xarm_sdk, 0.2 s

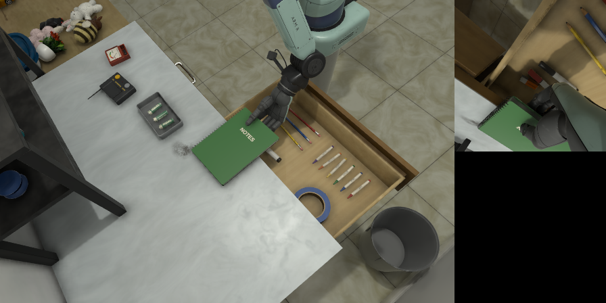R 437 158 149, 100 4 -5, -5 -1 -100, 7, tips 16 36 124, 23 57 125, 4 57 124, -12 57 121, -28 56 109. Camera 697 554 940, -17 -42 -89, -80 59 -12
arm.set_servo_cartesian([436.9, 158.2, 148.9, -93.0, -0.3, -87.8])
arm.set_gripper_position(61)
arm.move_thumb(16.0, 35.5, 123.8)
arm.move_index(23.0, 57.4, 125.1)
arm.move_middle(4.0, 57.5, 124.4)
arm.move_ring(-12.3, 56.9, 121.4)
arm.move_little(-27.5, 56.3, 109.4)

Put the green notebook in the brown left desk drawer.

arm.set_servo_cartesian([426.7, 157.7, 174.2, -93.0, 0.0, -87.8])
arm.set_gripper_position(0)
arm.move_thumb(19.8, 71.0, 105.2)
arm.move_index(20.1, 37.9, 116.3)
arm.move_middle(4.1, 49.3, 120.3)
arm.move_ring(-12.1, 51.8, 120.0)
arm.move_little(-27.0, 54.3, 108.7)
